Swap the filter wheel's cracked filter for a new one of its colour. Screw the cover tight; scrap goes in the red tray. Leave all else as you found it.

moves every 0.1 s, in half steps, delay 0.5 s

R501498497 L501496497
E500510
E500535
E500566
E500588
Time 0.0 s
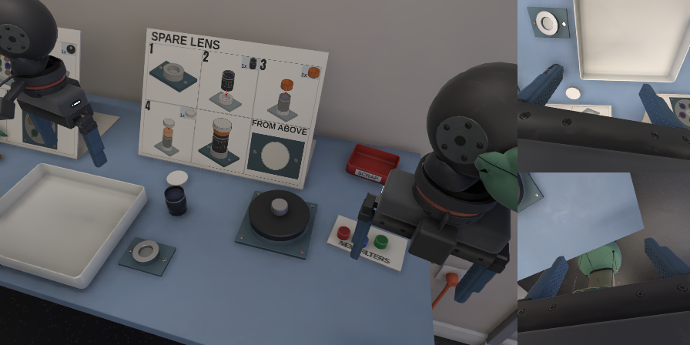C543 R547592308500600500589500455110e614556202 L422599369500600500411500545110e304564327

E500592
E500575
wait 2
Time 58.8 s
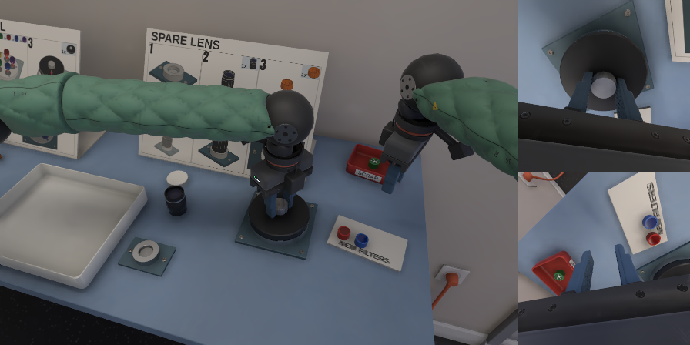C543 R567619373500600500437500422032e593553248 L513632367500600500585500552032e386578365

L498496496500540500500
L497496497500514500500
hold
L497496497500500500500
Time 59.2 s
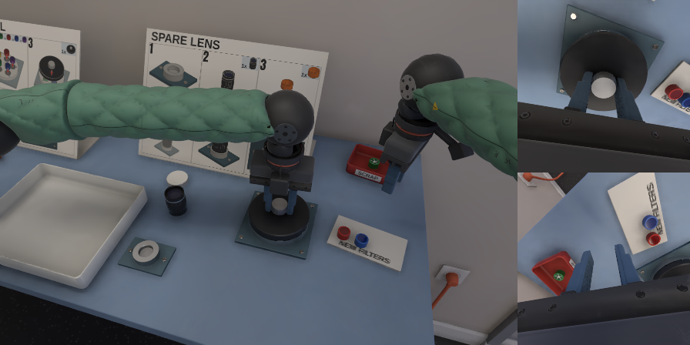C543 R567619372500600500437500422032e593553248 L513632367500600500596500472032e386583366

L498496496500500500513
hold
hold
L497498499
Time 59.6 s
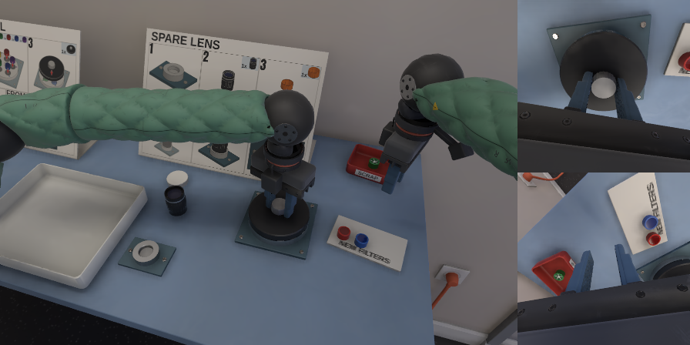C543 R567619373500600500437500422032e594553248 L513632367500600500581500442032e387585367

L498500501500496500500
L500498500500476500500
L499496498500450500500e508494498
L498496496500420500500
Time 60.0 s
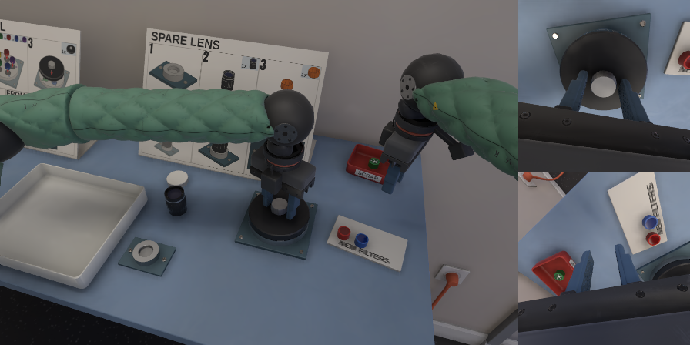C543 R567619372500600500437500422032e594553248 L513632367500600500581500442045e387585367

L499496498500400500500e509484496
L499498498500394500500
L497496499500390500500e511484495
L497498499500388500500e510478493
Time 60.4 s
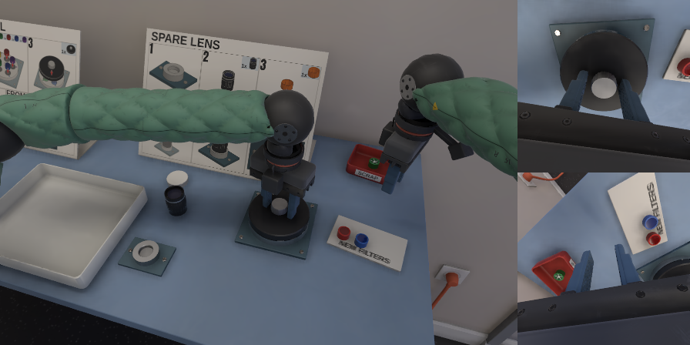C543 R567619373500600500437500422032e593553248 L513633367500600500588500453045e387585367

L499496498500390500500
L499496498500392500500e512480492
L497498499500392500500
L497496499500390500500e512478492
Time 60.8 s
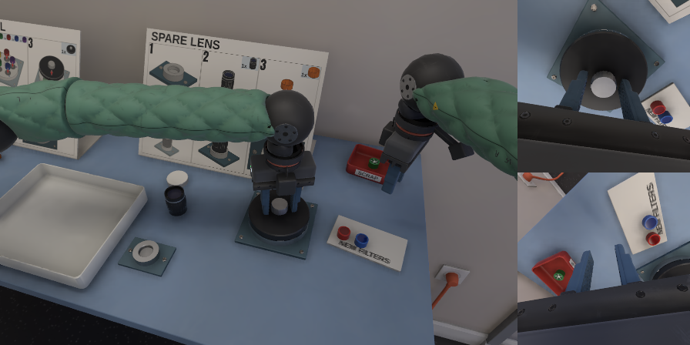C543 R567619372500600500437500422032e594553248 L513633367500600500597500525045e386580366

L499496498500390500500
L499496498500392500500e515476491
L498498496500394500500
L499494498500390500500e516474488
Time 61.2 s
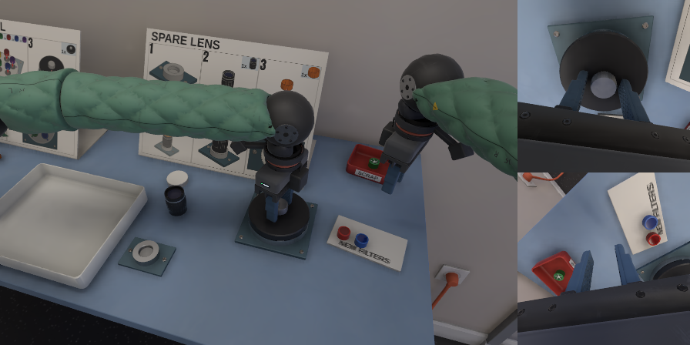C543 R567619372500600500437500422032e594553248 L513633367500600500546500589045e386574363

L499496498500392500500
L499496498500390500500e516472486
L497498499500388500500
L497496499500386500500e518468483
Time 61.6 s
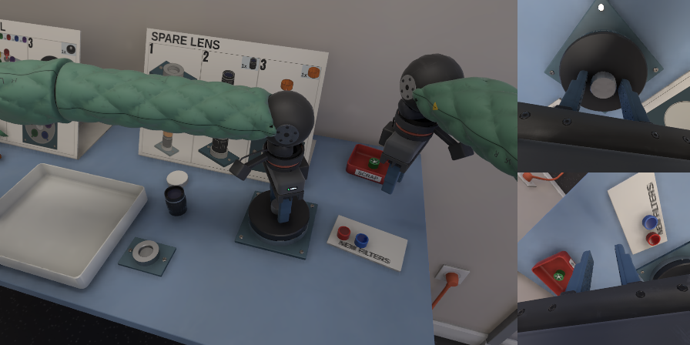C543 R567619373500600500437500422032e594553248 L513633367500600500464500593045e387567361

L499496498500386500500
L499496498502384499500e522466481
L499498498502382499500e523464478
L498496496500392500500e525466477
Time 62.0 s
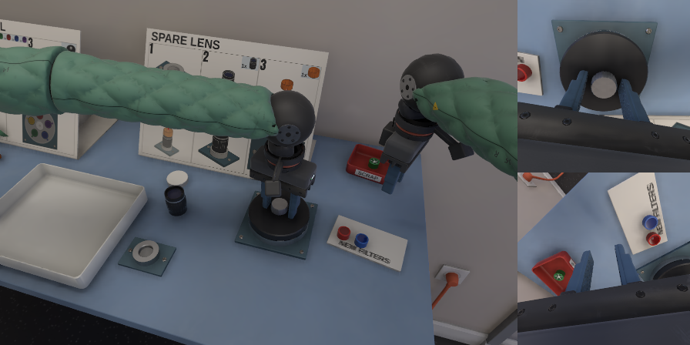C543 R567619373500600500437500422032e593553248 L513633367500600500407500536045e388559357

L497496499500412500500
L497496499500436500460
L497496499500466500460e518496496
L497498499502490499460
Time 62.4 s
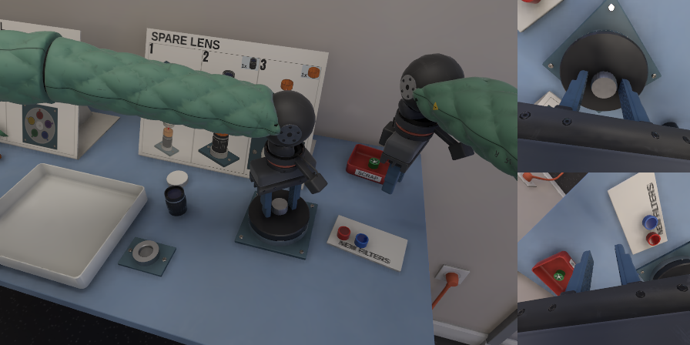C543 R567619373500600500437500422032e593553248 L513633367500600500412500452045e390550352

L497496499502500499490
L497496499500510500490
L497496499500534500490
L497496499500560500500e501538526
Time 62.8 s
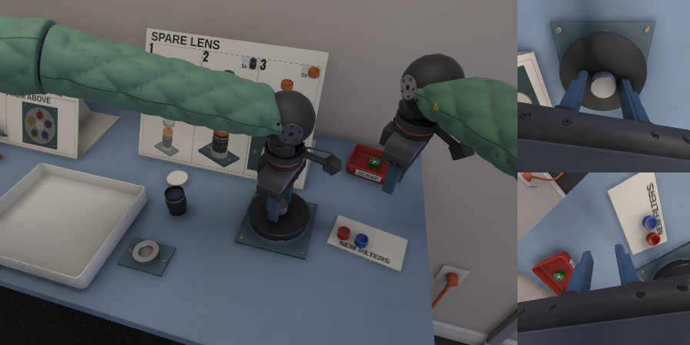C543 R567619372500600500437500422032e593553248 L513632367499600500454499411042e392542347

L497496499499586498500e499546531
L499496498499606498500
L499496498499614498500e497560537
L499496498499616498500
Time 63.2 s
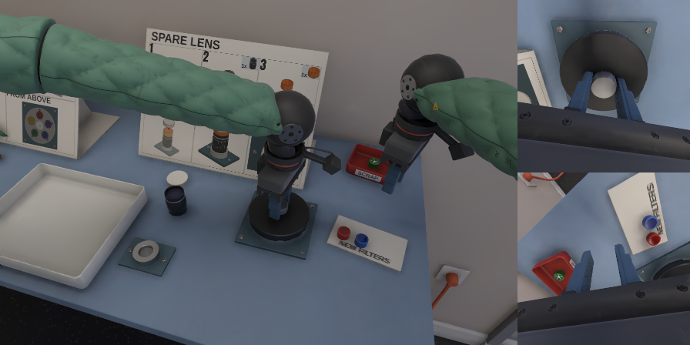C543 R567619372500600500437500422032e593553248 L513633367499600500450500413032e393541346

L499496498500612500500e501556530
L499496498500614500500e504552527
L499496498498612501500e506550526
L499496498498608501500e506548523
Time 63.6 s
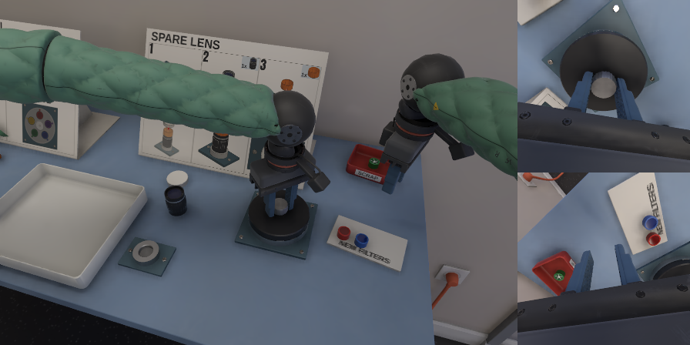C543 R567619372500600500437500422032e593553248 L513633367500600500406500466032e390549351

L499498498498610501500
L499498498500608500500e507546521
L499498498500608500500
L499498498500608500500e510542517
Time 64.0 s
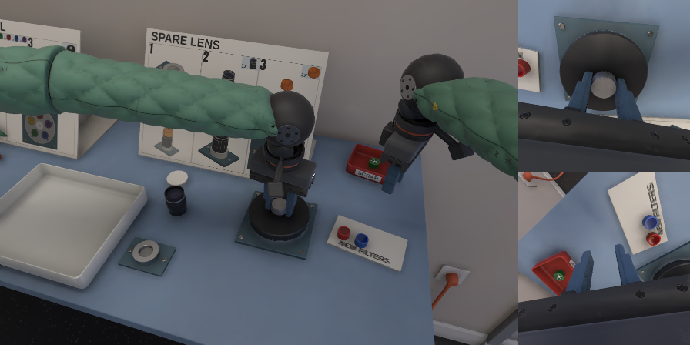C543 R567619373500600500437500422032e593553248 L513633367500600501413500550032e388558357

L499498498500608500500
L499498498500608500500e511540515
L499498498500610500500
L499498498500610500500e512536512
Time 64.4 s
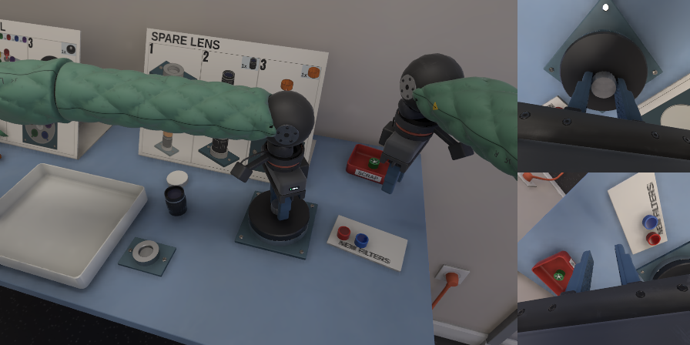C543 R567619373500600500437500422032e593553248 L513633367500600500479500598032e387567361

L499498498500608500500
L499498498500610500500e514534511
L499498498500610500500
L499498498500610500500e511534510
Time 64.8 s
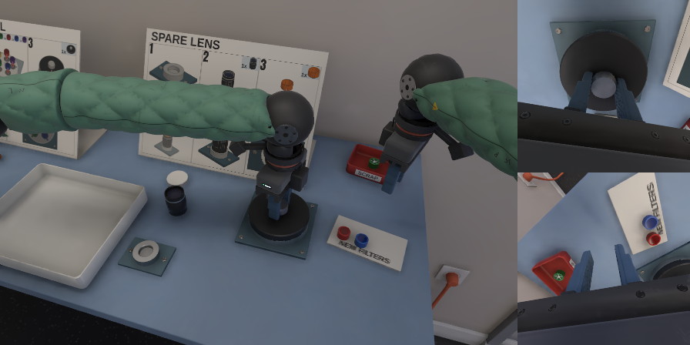C543 R567619373500600500437500422032e594553248 L513633367500600500559500581032e386574363

L499498498500598500500
L499498498500580500500
L499498498500552500513e511520506
L497498499500522500500
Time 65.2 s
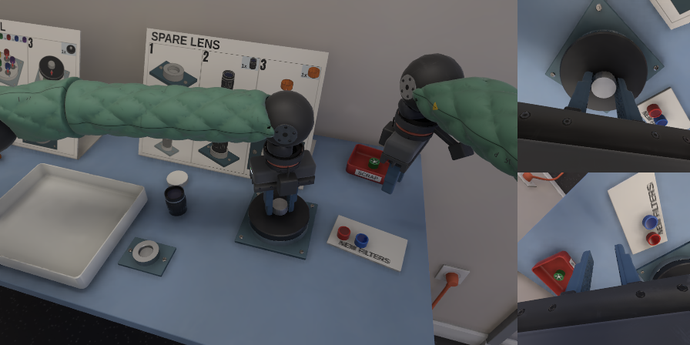C543 R567619373500600500437500422032e593553248 L513633367500600500599500510032e386580365

hold
hold
L499496498500486500500
L498496496500460500500
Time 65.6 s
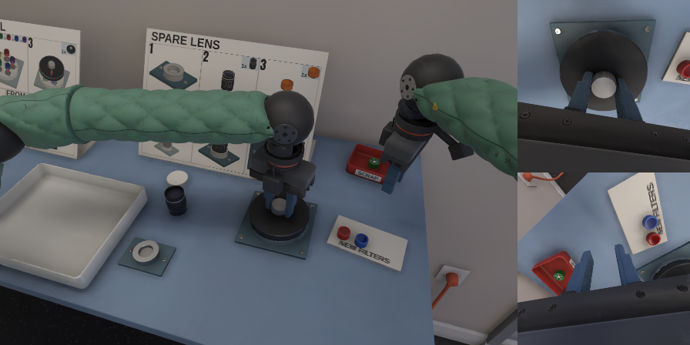C543 R567619373500600500437500422032e593553248 L513633367500600500584500446032e387586367

L498496496500432500500e510490498
L499496498500408500500
L499496498500396500500e511482495
L499498498500390500500
